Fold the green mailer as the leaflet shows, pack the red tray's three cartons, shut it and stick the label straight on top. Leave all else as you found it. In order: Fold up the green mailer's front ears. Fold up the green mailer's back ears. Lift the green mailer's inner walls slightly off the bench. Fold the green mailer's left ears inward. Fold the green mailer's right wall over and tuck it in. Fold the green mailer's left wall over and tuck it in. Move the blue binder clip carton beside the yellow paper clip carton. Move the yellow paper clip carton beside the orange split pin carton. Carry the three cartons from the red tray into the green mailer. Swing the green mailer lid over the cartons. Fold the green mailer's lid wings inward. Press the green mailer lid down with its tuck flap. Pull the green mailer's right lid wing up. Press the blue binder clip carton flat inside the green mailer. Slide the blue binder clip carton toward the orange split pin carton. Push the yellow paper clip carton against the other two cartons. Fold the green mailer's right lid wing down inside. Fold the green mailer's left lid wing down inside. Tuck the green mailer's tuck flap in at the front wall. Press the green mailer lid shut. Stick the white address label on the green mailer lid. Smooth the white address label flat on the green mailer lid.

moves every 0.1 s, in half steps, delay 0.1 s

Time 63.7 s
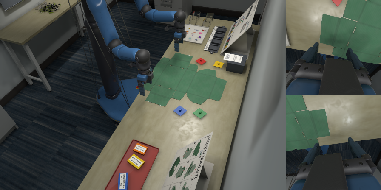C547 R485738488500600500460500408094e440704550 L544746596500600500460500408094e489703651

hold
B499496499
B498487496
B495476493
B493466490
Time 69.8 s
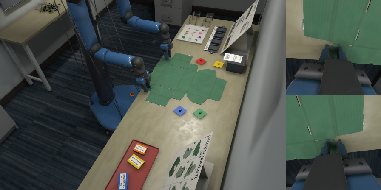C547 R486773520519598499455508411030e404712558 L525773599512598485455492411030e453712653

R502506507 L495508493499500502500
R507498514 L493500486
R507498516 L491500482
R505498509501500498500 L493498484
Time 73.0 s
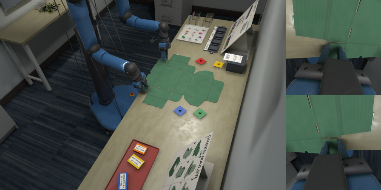C547 R482769520530593520458532415031e402713558 L519770593501593464458468415031e450713655

R516448528508500496500 L484446469491500505500
R521448541 L479448459
R523458550500500500500 L475458451501500498500
R528478557496500502500 L471478445505500497500
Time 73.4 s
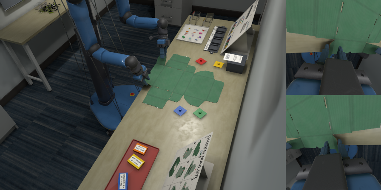C547 R486759527532592524458536417030e402713558 L515759585499592460458463417030e450713655

R531496559492498504500 L469496441507500498500
R529514555 L472512443507500498500
R525526549499500502500 L477524450
R518532538503500500500 L481532461497500500500
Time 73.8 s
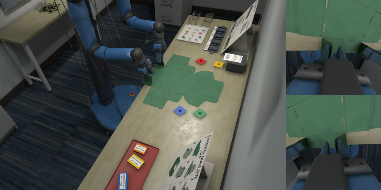C547 R493760541529594520458531415030e402713559 L508760571501594465458469415030e453712650

R514534530505500497500 L484536472493500502500
R509532520507500495500 L490534481492500504500
R504528511508500496500 L495528491492500504500
R502516504 L498516496495500503500
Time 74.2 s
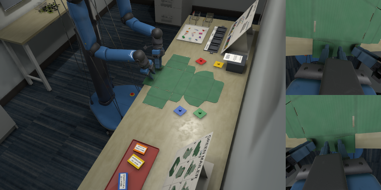C547 R495766545531592524459536416030e402713560 L506767567500592461458464416030e453712650

R502506501
R500500500501500498500
hold
hold
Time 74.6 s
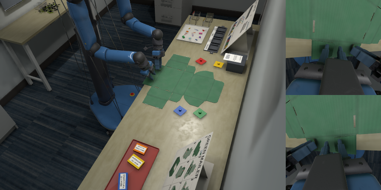C547 R495768545532591525459538417030e402713560 L506768566499591459459462417030e453712650

hold
R511466486493500502500 L517466501504500495500
R525438469487502503500 L540436499509500489500
R551452444482502500500 L576452493511498486500
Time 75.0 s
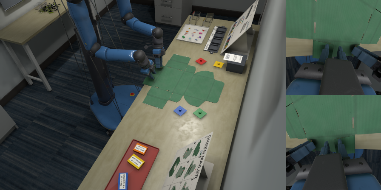C547 R498761542532593521458533416030e405713558 L510761566503592462457467416030e455712648

R573484418477504499500 L610484489512496482500
R577506397478504498500 L626508498512496482500
R569518388481502498500 L630520512510498485500
R560524383483502499500 L630522522508498484500
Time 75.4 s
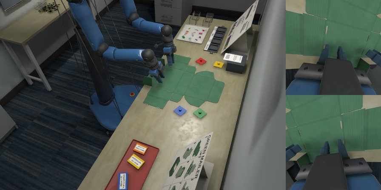C547 R514761521533594506457520412030e421709551 L536761566515594470456479413030e468708638

R554524384483502499500 L627522525508498484500
R550522389484502497500 L620524524509498486500
R547520399484502497500 L609522522507498488500
R530514432 L571514514505500491500
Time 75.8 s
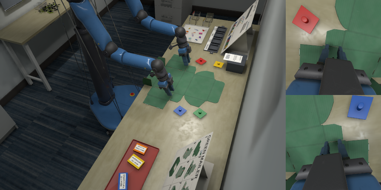C547 R524765500534594496456512411030e433704542 L560766571523594476456488411030e480703633

R513506469496500499500 L532506508502500494500
hold
hold
L497498500
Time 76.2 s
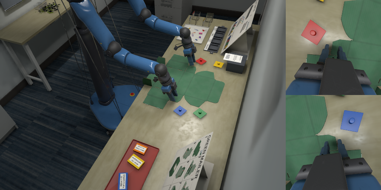C547 R527767493534594493456509411030e439700537 L567767572526594478455491411030e486699630

R500500500
R501504498 L501504498
R504522495 L504522495
R505538497 L505538491
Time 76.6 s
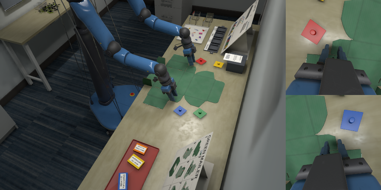C547 R527768493534594492456509411030e439700537 L567768572527594477456491411030e486699630

R508528509 L497526482
R512506523 L489506475
R509496520 L490498481
R504490508 L495490491
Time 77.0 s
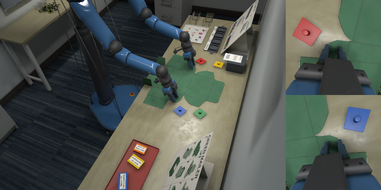C547 R529772495534594492455508411031e441699537 L566772569527594478456492411032e488697627

R505478509500500500500 L495478491
R507468514498500499500 L495468488500500500500
R508464519497500500500 L491462482501500498500
R509466520 L490464481
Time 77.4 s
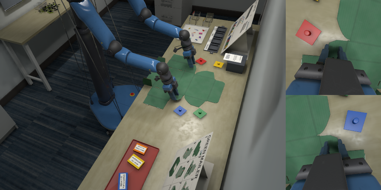C547 R529767495533594489455505411031e440700539 L566767568528594480456494410032e487698627

R502478507511500496500 L495476493491502505500
R495498491520500491500 L505496509481502510500
R489532478527500486500 L512532523473500514500
R488556477528500484500 L511558525470500514500
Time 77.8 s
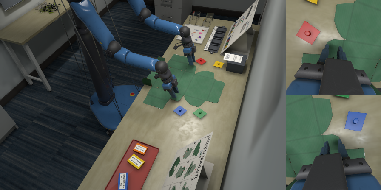C547 R529764495537593497456515412030e439700538 L566764568524593472455485412030e486698629

R497540495522500489500 L502542507480500509500
R507508514511500493500 L493508486491500505500
R507484516507500495500 L490488481492500504500
R508470512509500495500 L493472484489500504500
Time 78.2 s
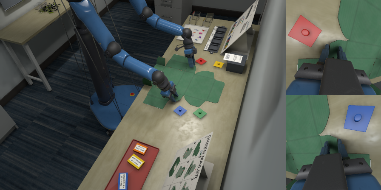C547 R529770495543590510457530415031e440698533 L566771569518590460457470415031e489698632

R510456519512500495500 L490456481489500507500
R514448530509500495500 L484446472491500505500
R518450541504500498500 L479448459
R523458550499500502500 L474458450501500498500
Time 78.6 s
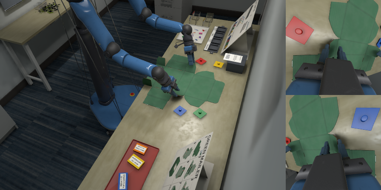C547 R532759501546587515458537417030e438700535 L563760563515587454458463417030e487699632

R528478557495500503500 L472476443505500497500
R531498559492498504500 L470494439507500498500
R529514555495498503500 L472514443507500498500
R526524550496500502500 L474526450
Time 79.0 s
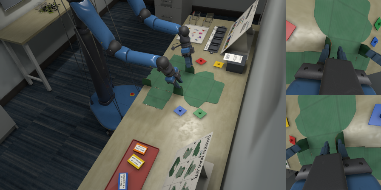C547 R538757512544589512458532415030e440700540 L557757551517589457458467415030e486698627

R519532539501500498500 L479532462497500500500
R513534529508500496500 L484534472493500502500
R508532519508500496500 L490534484492500504500
R505528512507500495500 L495528491492500504500
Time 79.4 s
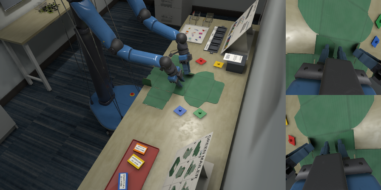C547 R542765521545588514458535416030e443699543 L553765543516588455458465416030e486696622

R503516505505500497500 L498516496
R500504500 L498504499499500502500
L500500500
hold
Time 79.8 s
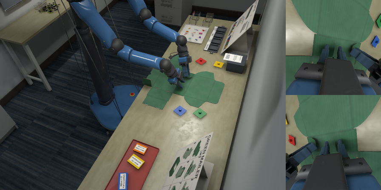C547 R542767521546587516459538417030e443699542 L553767542515587453459462417030e486695622

hold
hold
R484466500496500505503 L490466512506502499503
R462436502491498511519 L476436529513502497519
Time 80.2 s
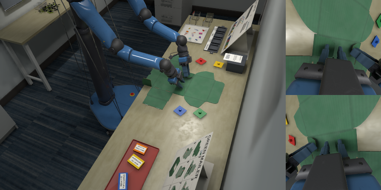C547 R541764521545588515458536417030e441700543 L552765544514588455458464417030e485696623

R427446507489496517500 L451446556518504500500
R397474503489496522527 L437474583525506505532
R391504475491494526500 L454502602528506510500
R399522443493490531514 L487522614528508513522
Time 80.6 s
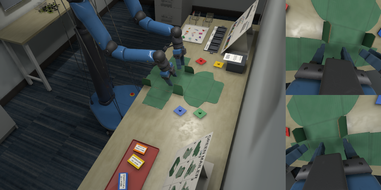C547 R521758519531595509457523413063e431706546 L542758560511595470456477413062e476704631

R408534419495490535500 L512534621530510514500
R413538408495490535514 L525538624531510515514
R414536406495490535500 L526536623530510517500
R419530415496492530500 L521530613527508514500
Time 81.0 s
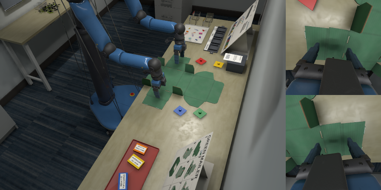C547 R502766501506600507460509409090e431704540 L546766587498600491451491413090e479704636

R448516447496494520500 L511518574518506510500
R475506477 L503506534
L501500511504500501500
L500500503503500500500
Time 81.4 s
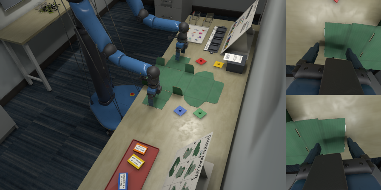C547 R495768493497600506461504408090e432703537 L547768597493600499449495414090e482703637

R500500500 L501500498
hold
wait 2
L498498499
hold
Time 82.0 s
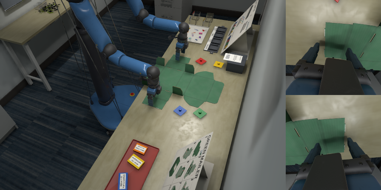C547 R495768493497600505461504408090e432703537 L547768597494600500449496414090e482703637

hold
hold
R494522498 L495520496
R491538498 L492538491
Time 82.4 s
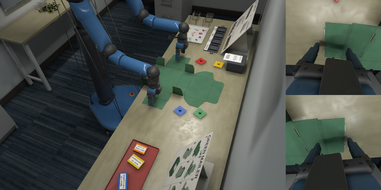C547 R495768493497600505462504408090e432703537 L547769597494600499449496414090e482703637

R501528508 L488528483
R510506519 L488506477
R509494518500500500500 L491496482
R504488508500500497500 L496488492497502497500
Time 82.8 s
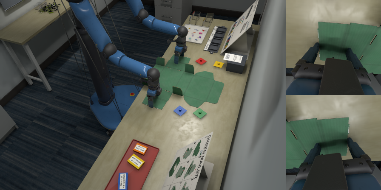C547 R495773495497600505461503408091e432703537 L545773594494600500449497414091e481703636

R504482508496500486500 L496480492489502488500
R505476509492500472500 L495476491482500478500
R503474513490500465500 L492474491480500471500
R504472514488500464500 L492472488479500469500
